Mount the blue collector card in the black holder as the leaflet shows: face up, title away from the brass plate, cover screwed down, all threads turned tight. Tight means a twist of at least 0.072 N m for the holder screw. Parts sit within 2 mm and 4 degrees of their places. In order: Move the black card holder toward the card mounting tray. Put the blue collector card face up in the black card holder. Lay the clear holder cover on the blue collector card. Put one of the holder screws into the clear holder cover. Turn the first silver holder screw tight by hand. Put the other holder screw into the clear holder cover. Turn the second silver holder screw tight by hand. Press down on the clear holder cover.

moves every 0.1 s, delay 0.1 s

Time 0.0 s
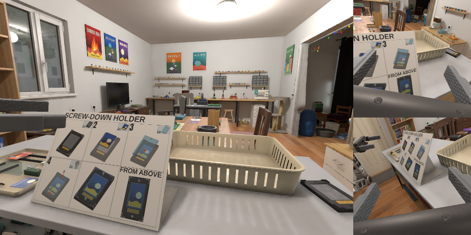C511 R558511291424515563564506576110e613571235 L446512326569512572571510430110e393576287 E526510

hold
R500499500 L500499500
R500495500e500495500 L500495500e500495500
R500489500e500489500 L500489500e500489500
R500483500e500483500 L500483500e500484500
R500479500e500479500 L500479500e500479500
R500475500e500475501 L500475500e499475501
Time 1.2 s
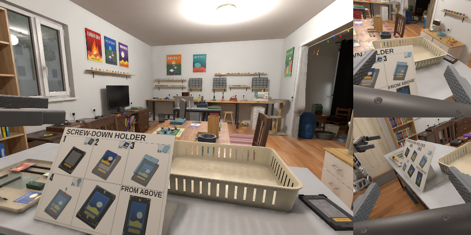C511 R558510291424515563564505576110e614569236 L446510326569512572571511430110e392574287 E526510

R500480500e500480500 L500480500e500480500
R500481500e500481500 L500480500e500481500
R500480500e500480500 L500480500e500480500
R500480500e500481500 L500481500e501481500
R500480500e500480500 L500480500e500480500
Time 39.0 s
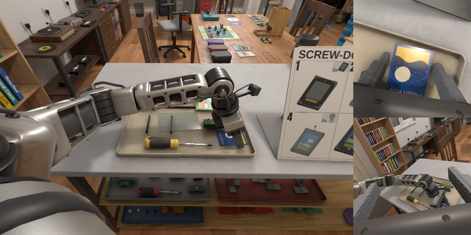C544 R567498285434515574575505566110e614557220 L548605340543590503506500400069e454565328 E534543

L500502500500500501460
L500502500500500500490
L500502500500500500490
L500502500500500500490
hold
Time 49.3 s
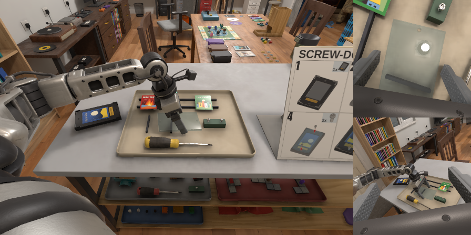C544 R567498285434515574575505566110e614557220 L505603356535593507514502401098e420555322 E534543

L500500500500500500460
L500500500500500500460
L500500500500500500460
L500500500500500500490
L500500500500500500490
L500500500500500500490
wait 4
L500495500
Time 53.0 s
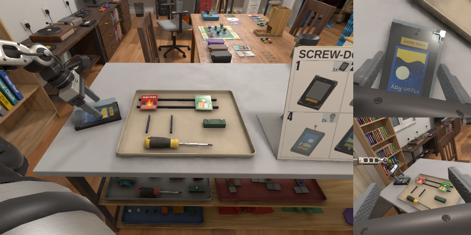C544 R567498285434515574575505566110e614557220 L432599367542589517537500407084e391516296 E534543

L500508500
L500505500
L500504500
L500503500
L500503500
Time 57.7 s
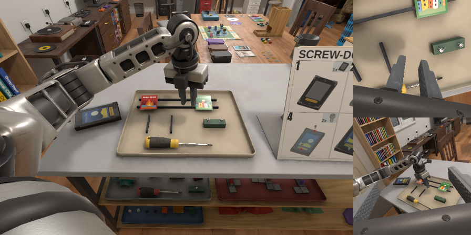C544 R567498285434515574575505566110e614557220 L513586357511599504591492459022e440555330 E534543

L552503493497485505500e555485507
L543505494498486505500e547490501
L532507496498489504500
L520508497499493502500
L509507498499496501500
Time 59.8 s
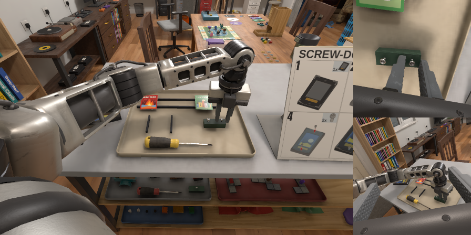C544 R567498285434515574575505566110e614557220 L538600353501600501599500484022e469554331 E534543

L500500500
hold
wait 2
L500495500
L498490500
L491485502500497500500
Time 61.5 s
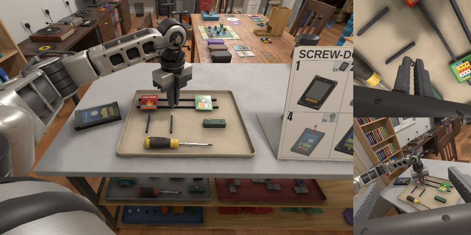C544 R567498285434515574575505566110e614557220 L495590362501600501572499570008e431548330 E534543

L446501511499461500500
L446502510500461500500
L447503510500462501500
L448504511500462501500
L450505510500462500500
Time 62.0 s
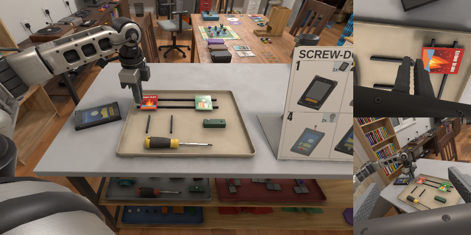C544 R567498285434515574575505566110e614557220 L466590368500600500507500600008e411543320 E534543

L457506508500465500500
L466507507500470500500
L479508505500479501500
L489508502500488501500
L495504501500494500500
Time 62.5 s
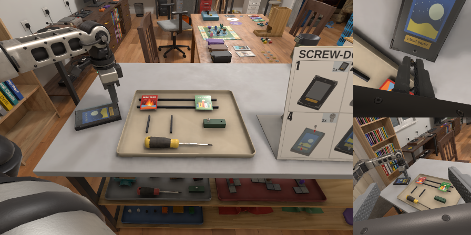C544 R567498285434515574575505566110e614557220 L445594372500600500451500587008e403537314 E534543

hold
L500500500
hold
hold
L501501500
L501502499500499500500
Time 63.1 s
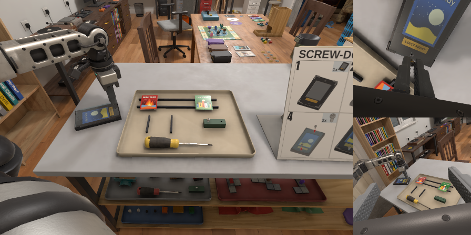C544 R567498285434515574575505566110e614557220 L444595372500600500446500584008e402537313 E534543

L500504499501498500500
L500505500501498500500
L500505500
L500505500500499500500
L500505500
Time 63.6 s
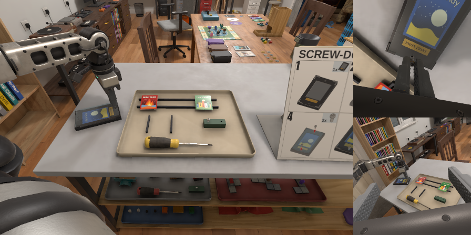C544 R567498285434515574575505566110e614557220 L444597372500600501444500583008e402537313 E534543

L500505500
L500505500
L500505500
L500505500
L500505500
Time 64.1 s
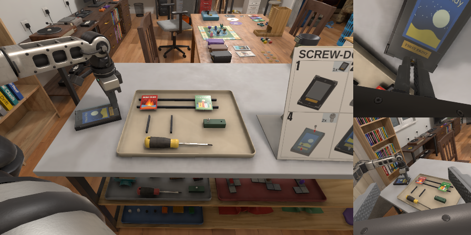C544 R567498285434515574575505566110e614557220 L444600372500600501443500582008e402538313 E534543

L500504500
L500503500
hold
hold
L500501500500524500500
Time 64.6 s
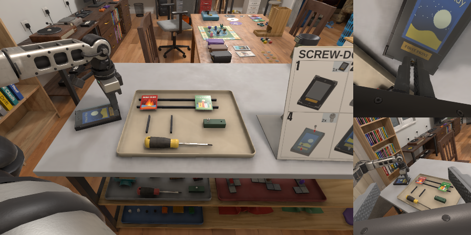C544 R567498285434515574575505566110e614557220 L444602372500600501443499582008e402538313 E534543

L500501500500549500500
L500501500500558500500
L500501500500559500500
L500501500500559501500
L500501500500559501500
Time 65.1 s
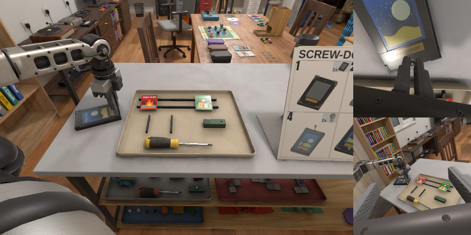C544 R567498285434515574575505566110e614557220 L444602372500600501519499598008e402538313 E534543

L500501500500559500500
L500501500499559500500
L500501500499559500500
L500501501500559500500
L501501501500559500500
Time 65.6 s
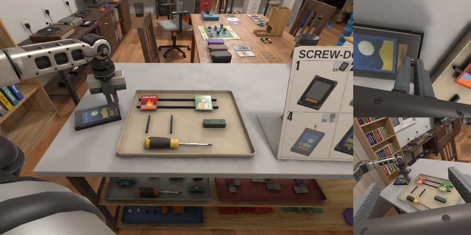C544 R567498285434515574575505566110e614557220 L444602372500600500596500528008e402539313 E534543

L501501500500559500500
L501501500500559500500
L501501500500560500500
L501501500500560500500
L501501500500559500500
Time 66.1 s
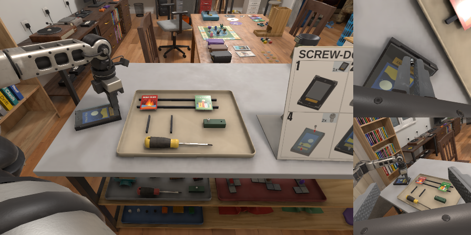C544 R567498285434515574575505566110e614557220 L444602372500600500568500427008e402539313 E534543

L501501500500559500500
L501501500500559500500
L501501500499559500500
L501501500499559500500
L501501500500559500500
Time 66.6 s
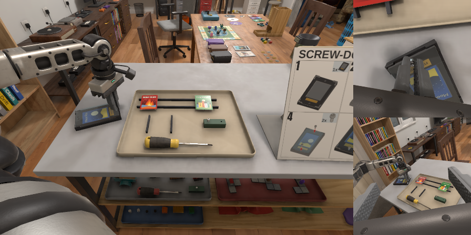C544 R567498285434515574575505566110e614557220 L444602372499600500466500406008e402539313 E534543

L501501500500560500500
L501501500499560500500
L501501500499559500500
L500501500500559500500
L500501500500555500510
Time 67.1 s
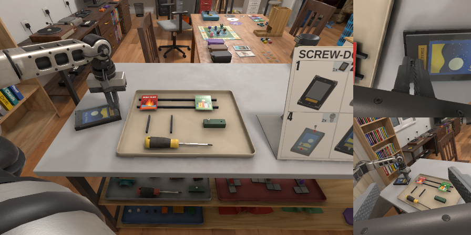C544 R567498285434515574575505566110e614557220 L444602372500600500400500499008e402539313 E534543

L500501500499535500508
hold
hold
L500499500501496500500
L500499500501476500500
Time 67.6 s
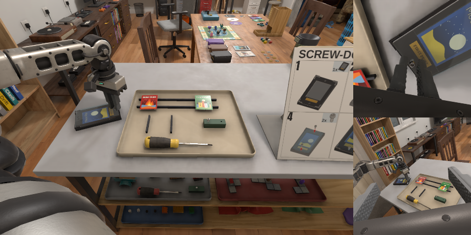C544 R567498285434515574575505566110e614557220 L444602372500600500408500539016e402539313 E534543

L500500500500453500500
L500500501500443500500
L500500500500441500500e500497501
L500500500500441500500
L500499500500441500500
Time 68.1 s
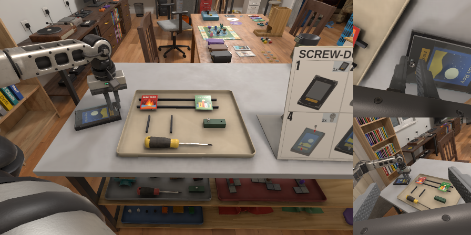C544 R567498285434515574575505566110e614557220 L444602372499600500407500463016e402539313 E534543

L500500500500441500500
L500500500501441500500
L500500500501441500500
L500500500500441499500
L500500500500441499500
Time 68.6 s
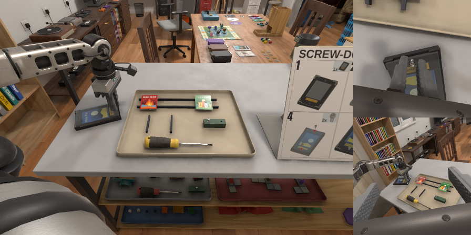C544 R567498285434515574575505566110e614557220 L444602372500600500502500400016e402538313 E534543

L500500500500441500500
L500499500500441500500
L500500500500441500500
L500500500500441500500
L500500500500441500500
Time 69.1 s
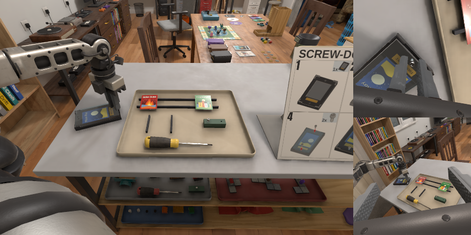C544 R567498285434515574575505566110e614557220 L444602372500600500590500456016e402539313 E534543

L500500500500441500500
L500500500500441501500
L500500500500441501500
L500500500500441500500
L500500500501441500500
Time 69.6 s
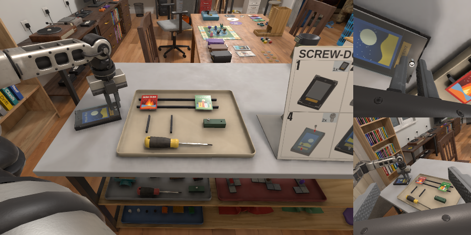C544 R567498285434515574575505566110e614557220 L444601372500600500580500560016e402539313 E534543

L500500500501441500500
L500500500500441500500
L500499500500441500500
L500500500500441500500
L500500500500445499484e500496501
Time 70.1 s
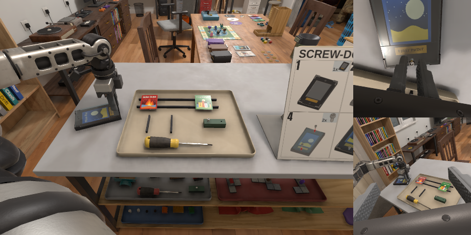C544 R567498285434515574575505566110e614557220 L444601372499600501482499598016e402539313 E534543

L500500500500465499500
L500499500500487500500
hold
hold
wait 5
L500499500500524500500
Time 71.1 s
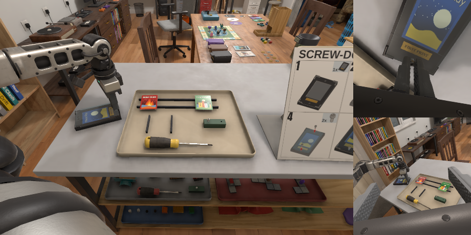C544 R567498285434515574575505566110e614557220 L444602372500600500444500583008e402538313 E534543

L500499500500549500500
L500499500500558500500
L500499500500559500500
L500499500500559500500
L500499500500559501500
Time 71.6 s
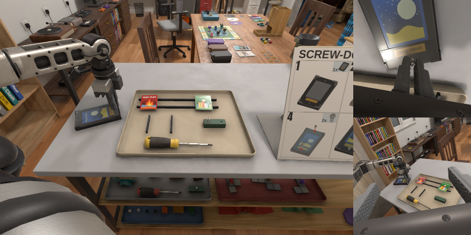C544 R567498285434515574575505566110e614557220 L444601372500600500519500598008e402538313 E534543

L500500499500559501500
L501500499500559500500
L500499500500559500500
L500499500500559500500
L500499500500559500500
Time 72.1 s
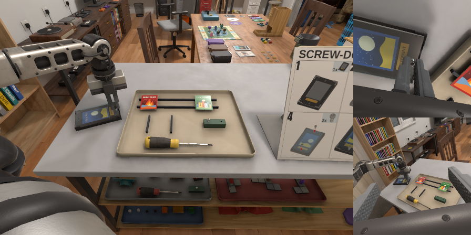C544 R567498285434515574575505566110e614557220 L444602372500600501596500528008e402539313 E534543

L500499500500559500500
L500499500500559500500
L500500500500559500500
L500500500500559501500
L500499500499559501500
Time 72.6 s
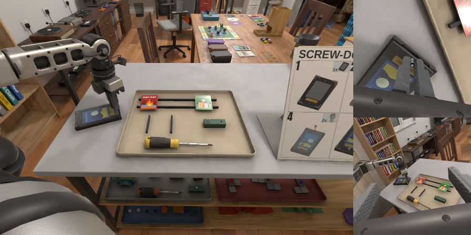C544 R567498285434515574575505566110e614557220 L444602372500600501568500427008e402538313 E534543

L500499500499559500500
L500499500500559500500
L500500500500559500500
L500500500499559500500
L500500500499559500500
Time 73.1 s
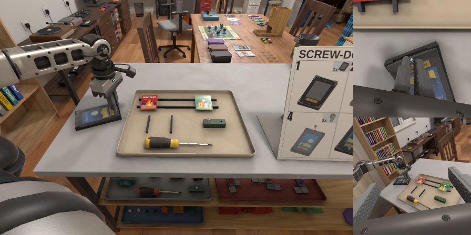C544 R567498285434515574575505566110e614557220 L444602372500600501466501406008e402539313 E534543

L500499500500560500500
L500499500500560500500
L500499500500559500500
L500499499500559501500
L500499499500555501510
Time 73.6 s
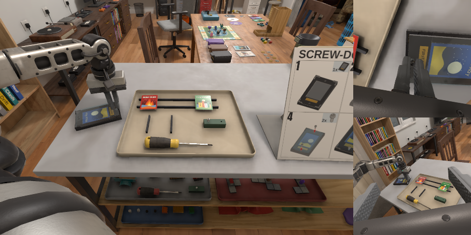C544 R567498285434515574575505566110e614557220 L444602372500600500401500488008e402539313 E534543

L500500500500534501508
L500500500500508500500
L500500500500478500500
L500500500500454500500
L500501500500443500500e500497501
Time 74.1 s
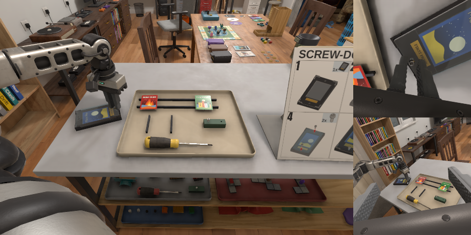C544 R567498285434515574575505566110e614557220 L444601372500600501403500526016e402539313 E534543

L500501500500441500500
L500499500500441500500
L500500500500441499500
L500500500500441499500
L500500500500441500500
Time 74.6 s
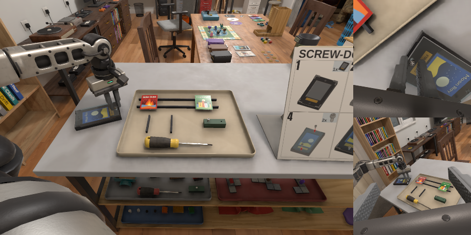C544 R567498285434515574575506566110e614557220 L444601372500600500432500427016e402538313 E534543

L500500500500441500500
L500500500500441500500
L500500500500441500500
L500500500500441500500
L500500500500441500500
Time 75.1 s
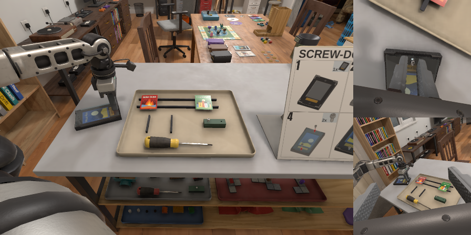C544 R567498285434515574575505566110e614557220 L444601372500600500534500406016e402538313 E534543

L500500500500441500500
L500500500500441500500
L500500500500441500500
L500500500500441501500
L500500500500441501500
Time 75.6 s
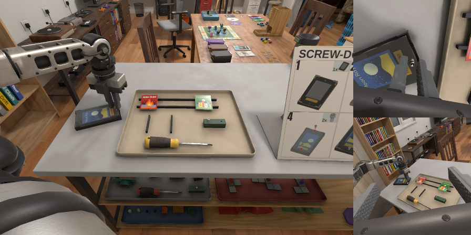C544 R567498285434515574575505566110e614557220 L444601372500600500599500488016e402539313 E534543

L500500500501441500500
L500500500501441500500
L500500500500441500500
L500500500500441500500
L500500500500441500500
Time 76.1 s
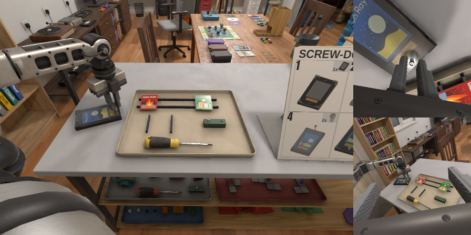C544 R567498285434515574575505566110e614557220 L444601372500600501556500583016e402539313 E534543

L500500499500441500500
L500500500500441500500
L500500500500445500484
L500500500500465499500
L500500500500487500500
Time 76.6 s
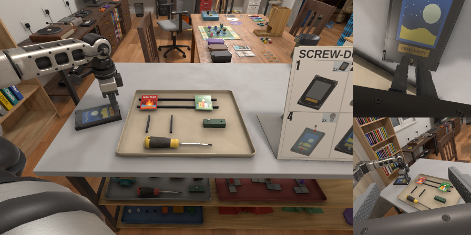C544 R567498285434515574575505566110e614557220 L444601372499600500454500589008e402539313 E534543

hold
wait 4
L500501500
hold
hold
L500501500500524500500
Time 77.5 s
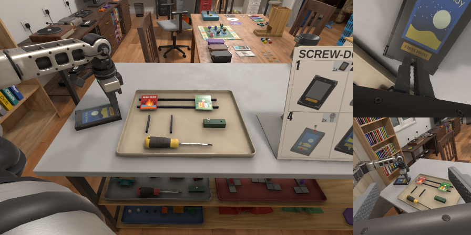C544 R567498285434515574575505566110e614557221 L444601372500600500444500583007e402540313 E534543

L500501500500549500500e499495500
L500501500500558500500
L500501500500559500500
L500501500500559500500
L500501500500559500500
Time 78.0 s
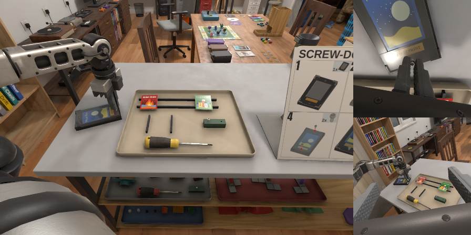C544 R567498285434515574575505566110e614557220 L444601372500600501530500595007e402538313 E534543

L500501500500559500500
L500501500499559500500
L500501499499559500500
L500501499500559500500
L500501499500559500500
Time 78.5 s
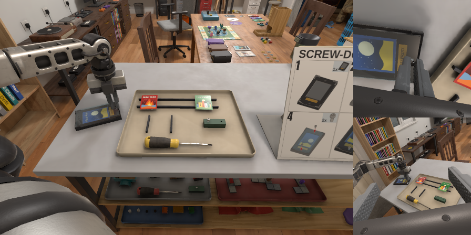C544 R567498285434515574575506566110e614557220 L444601372500600500599500517007e402539313 E534543

L500501499500559500500
L499501499500559500500
L499501499499559501500
L499501499499559501500
L499501500500559500500
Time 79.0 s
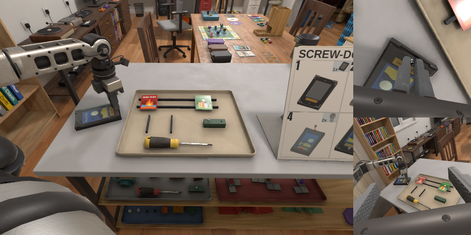C544 R567498285434515574575505566110e614557220 L444601372500600500560501420007e402538313 E534543

L499501500500559500500
L499501500500559501500
L499501500500559501500
L499501500500559501500
L499501500499559500500
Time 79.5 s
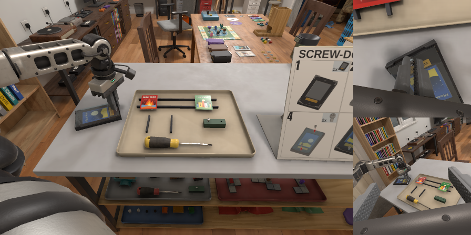C544 R567498285434515574575505566110e614557220 L444601372500600501456501410007e402539313 E534543

L499501500499559500500
L499501500500559501500
L499501501500559501500
L499501501500559500500
L500501501500555500510
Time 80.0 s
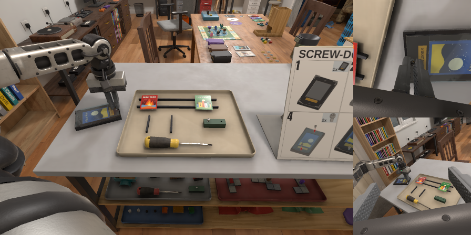C544 R567498285434515574575505566110e614557221 L444601372500600500400500499007e402539313 E534543

L500501501500535500509
L500501500
hold
L500499500501496500500
L500500500500476500500
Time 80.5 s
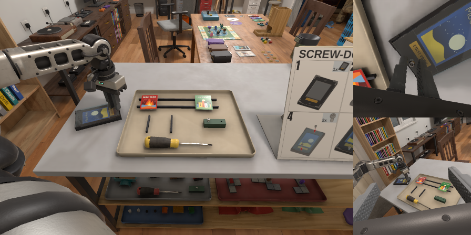C544 R567498285434515574575505566110e614557220 L444602372500600500408500539016e402539313 E534543

L500500500500454500500
L500500500500443500500
L500500500500441500500
L500500500500441500500e500497501
L500500500500441500500
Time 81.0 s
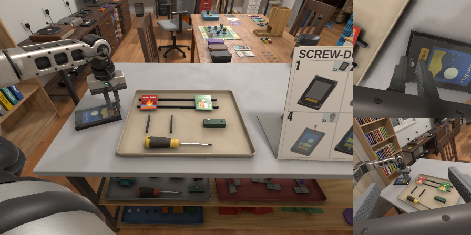C544 R567498285434515574575505566110e614557220 L444602372500600500412500453016e402539313 E534543

L500499501501441500500
L500500500500441500500
L501500500500441500500
L500500500500441500500
L500500500500441500500
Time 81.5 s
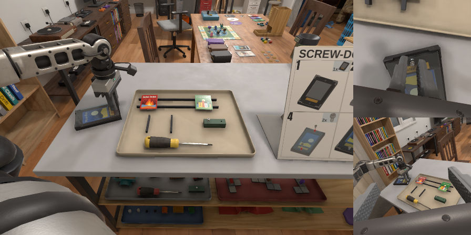C544 R567498285434515574575505566110e614557220 L444601372500600500502500400016e402538313 E534543

L500500500501441500500
L500500500501441500500
L500500500500441500500
L500500500500441500500
L500501500500441500500
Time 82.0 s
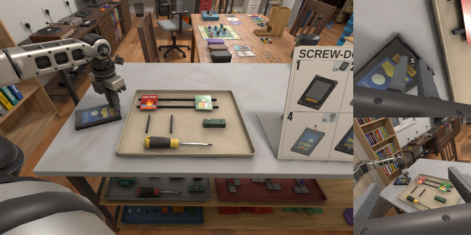C544 R567498285434515574575505566110e614557221 L444601372500600500590500456016e402539313 E534543

L500500500500441500500
L500500500500441500500
L500500500501441500500
L500500500501441500500
L500500500500441500500
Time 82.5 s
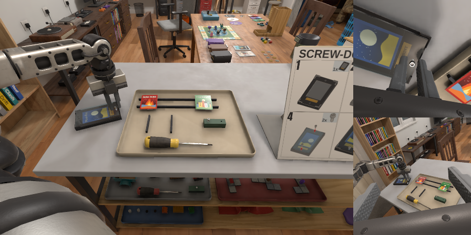C544 R567498285434515574575505566110e614557220 L444602372500600500586500551016e402539313 E534543

L500500500500441500500
L500500500500441500500
L500500500500441500500
L500500500500441500500
L500500500500445500484
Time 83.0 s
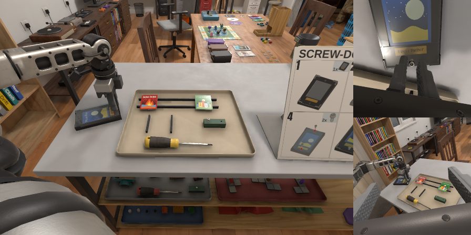C544 R567498285434515574575505566110e614557220 L444602372500600500483500598016e402539313 E534543

L500500500500465500500
L500500500500487500500
hold
hold
hold
L500500500500524500500
